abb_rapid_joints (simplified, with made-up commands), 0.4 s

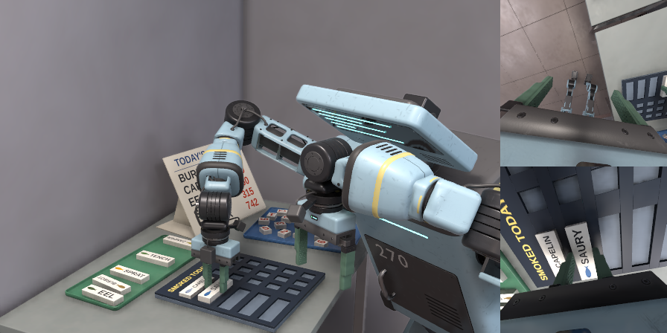R joints -14 122 27 124 100 -62 23, 411 -341 39, 0 -1 -100, -45 89 -1, 33. L joints 145 23 -89 102 -63 96 -100, 428 62 249, 0 0 -100, 0 -100 0, 110. Torso joints 394. Base. Camera 1109 813 741, -55 -79 -28, -82 57 0
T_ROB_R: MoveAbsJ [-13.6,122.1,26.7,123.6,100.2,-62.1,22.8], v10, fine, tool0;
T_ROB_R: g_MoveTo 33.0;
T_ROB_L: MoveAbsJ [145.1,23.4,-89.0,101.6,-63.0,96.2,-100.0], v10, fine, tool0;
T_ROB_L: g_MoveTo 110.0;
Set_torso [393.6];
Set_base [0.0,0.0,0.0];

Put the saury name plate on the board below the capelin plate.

T_ROB_R: MoveAbsJ [-14.8,122.5,26.5,123.3,99.4,-61.0,23.2], v20, fine, tool0;
T_ROB_R: g_MoveTo 27.0;
T_ROB_L: MoveAbsJ [145.0,23.3,-89.0,101.5,-63.0,96.2,-100.1], v10, fine, tool0;
